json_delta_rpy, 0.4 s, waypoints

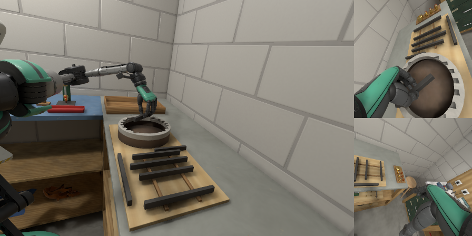R 422 -87 1193, 0 0 -100, 100 0 0, 96, tips 15 -12 123, 21 106 124, 4 106 125, -13 107 122, -28 104 102. L 402 497 961, -7 6 -100, -96 26 8, 8, tips 15 -36 124, 22 -59 125, 4 -58 125, -13 -56 122, -28 -56 109. Camera 749 -211 1239, -23 91 -33, 94 30 15

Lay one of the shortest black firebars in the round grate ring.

{"right": {"position": {"x": -0.2, "y": -0.4, "z": 0.0}, "rotation": {"roll": 0.0, "pitch": 0.0, "yaw": -0.1}}, "left": {"position": {"x": -14.6, "y": 13.4, "z": 4.6}, "rotation": {"roll": -0.2, "pitch": 3.1, "yaw": -16.8}, "grip": 0.00, "thumb": {"thumb_x": -0.8, "thumb_y": -12.0, "thumb_z": -4.0}, "index": {"index_x": -0.5, "index_y": 6.7, "index_z": -2.4}, "middle": {"middle_x": 0.1, "middle_y": 1.8, "middle_z": -1.3}, "ring": {"ring_x": 0.3, "ring_y": 2.2, "ring_z": -0.8}, "little": {"little_x": 0.1, "little_y": -0.6, "little_z": 0.0}}}
